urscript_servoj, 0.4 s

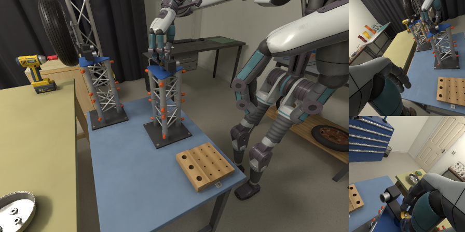R joints 78 53 -68 124 57 -66 36, 604 -95 1089, 4 3 -100, 82 57 5, 15, tips 20 37 153, 34 71 154, 8 73 154. L joints 39 77 -20 117 92 -66 -15, 561 380 1134, 0 0 -100, -70 71 0, 48, tips 21 -24 153, 34 -92 155, 10 -93 155. Torso joints 546. Base. Camera 797 528 1283, -29 -75 -60, -93 36 -1
servoj([1.3536, 0.9274, -1.1932, 2.1683, 0.9920, -1.1521, 0.6256]) # right
rq_move(223) # right
set_thumb([0.020, 0.037, 0.153]) # right
set_index([0.034, 0.071, 0.154]) # right
set_middle([0.008, 0.073, 0.154]) # right
servoj([0.6894, 1.3394, -0.3520, 2.0409, 1.6098, -1.1572, -0.2597]) # left
rq_move(152) # left
set_thumb([0.021, -0.024, 0.153]) # left
set_index([0.034, -0.092, 0.155]) # left
set_middle([0.010, -0.093, 0.155]) # left
set_torso([0.546])
set_base([0.000, 0.000, 0.0000])

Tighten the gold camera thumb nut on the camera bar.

servoj([1.3362, 0.8007, -1.2064, 2.2353, 0.6680, -1.5968, 1.2689]) # right
rq_move(254) # right
set_thumb([0.024, 0.042, 0.152]) # right
set_index([0.033, 0.070, 0.153]) # right
set_middle([0.008, 0.071, 0.153]) # right
servoj([0.6917, 1.3372, -0.3533, 2.0416, 1.6073, -1.1595, -0.2575]) # left
rq_move(151) # left
